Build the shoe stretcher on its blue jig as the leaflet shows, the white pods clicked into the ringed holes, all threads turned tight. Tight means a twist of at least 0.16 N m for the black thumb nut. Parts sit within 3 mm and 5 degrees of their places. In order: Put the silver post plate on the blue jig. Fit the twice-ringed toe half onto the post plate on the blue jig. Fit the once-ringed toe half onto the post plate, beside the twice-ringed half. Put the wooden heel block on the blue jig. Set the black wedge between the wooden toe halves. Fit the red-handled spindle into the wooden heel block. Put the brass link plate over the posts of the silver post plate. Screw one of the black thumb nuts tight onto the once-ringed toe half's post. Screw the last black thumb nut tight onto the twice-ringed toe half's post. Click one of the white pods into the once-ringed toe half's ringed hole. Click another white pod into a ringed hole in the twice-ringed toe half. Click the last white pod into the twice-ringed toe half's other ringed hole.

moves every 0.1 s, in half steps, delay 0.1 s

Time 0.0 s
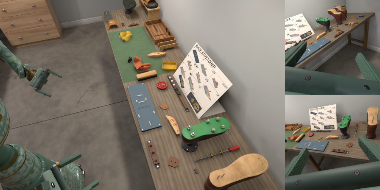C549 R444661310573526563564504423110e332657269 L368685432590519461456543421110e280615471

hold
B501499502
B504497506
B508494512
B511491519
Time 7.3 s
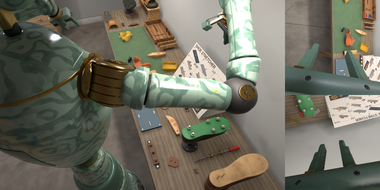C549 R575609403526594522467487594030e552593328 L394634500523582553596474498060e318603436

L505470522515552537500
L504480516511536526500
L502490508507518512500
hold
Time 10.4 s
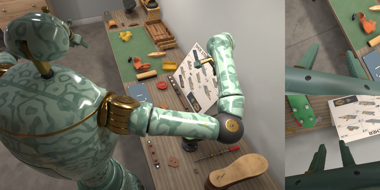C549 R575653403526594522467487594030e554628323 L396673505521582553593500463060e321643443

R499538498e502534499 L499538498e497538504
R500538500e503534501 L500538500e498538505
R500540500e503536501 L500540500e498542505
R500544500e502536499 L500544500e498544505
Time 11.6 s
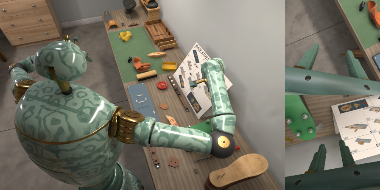C549 R575680403525594522467487594030e555649322 L396699505521582553593500463060e319668446

R499534498e500528496 L500536500e497536508
R500540500e500528496 L500540500e497538508
R500538500e500524496 L500536500e497538506
R499536498e499522494 L499534498e497536506
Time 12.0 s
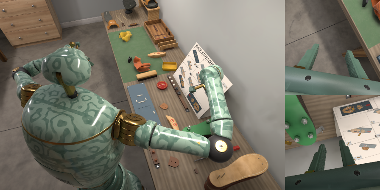C549 R575689403525594522467487594030e555657321 L396709505521582553593500463060e318678447

R499536498e496520493 L499536498e497536506
R499532498502500499500e496518493 L500532500e497536508
R499526498e497518495 L500526500e497534508
R499518498e496510497 L499518498e497526506
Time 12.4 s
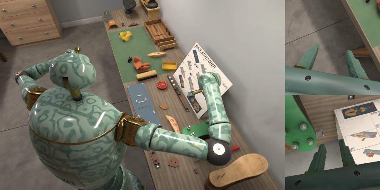C549 R575696403526594522467487594030e555660320 L396716505521582553593500463060e318684449

R499512498e496498497 L499512498e497514504
Re496492497 Le498506501
L499500498
hold
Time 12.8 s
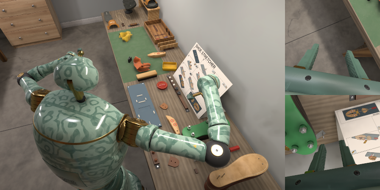C549 R575699403526594522467487594030e554660320 L395718504521582553593500463060e318688450

hold
hold
R512504505503490496500 L500502500502500499500
R526512511503480494500
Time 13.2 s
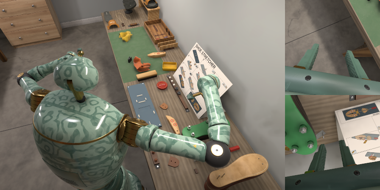C549 R575699403526594523466487593030e554660320 L395718504521582553593500463060e318688450

R547526516503470492500
R567544519499466494500
R576562516495474503500
R579576508490484512500
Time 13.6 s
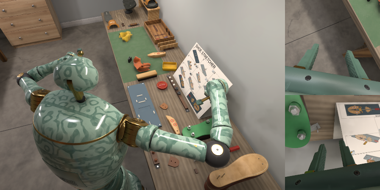C549 R587706407524593528446488584030e555663320 L395718504522582553593500463060e317688449

R572588498483498523500
R558592490474510532500
R540586486467520536500
R521574484466526534500
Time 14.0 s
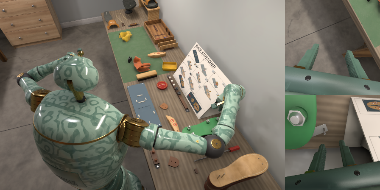C549 R602727405501599511452491587030e559683341 L396718504522582553593500463060e317688449

R507550487470524525500 L499500498
R499530489479518516500
R499514494489508508500
hold
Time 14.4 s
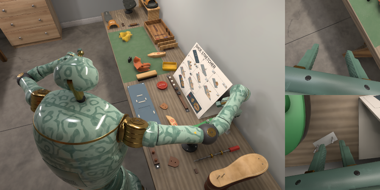C549 R603735404487599496464499593030e559687354 L395718504522582553593500463060e317688449

hold
hold
hold
R497510499499502498496
R496524500499502498492
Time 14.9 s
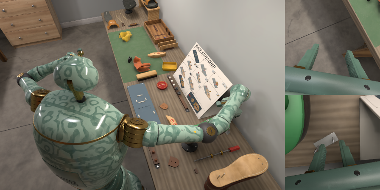C549 R603735403487599495464500593030e559687355 L395718504522582553593500463060e317688449

R496536500
R497542499498500501500
R499536498
R500526500
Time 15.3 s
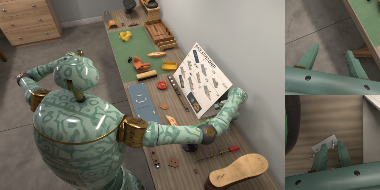C549 R602744403487599494464501593022e558690356 L395718504522582553593500463060e317688449

R500514500
R499504498
hold
R500498500502500499478
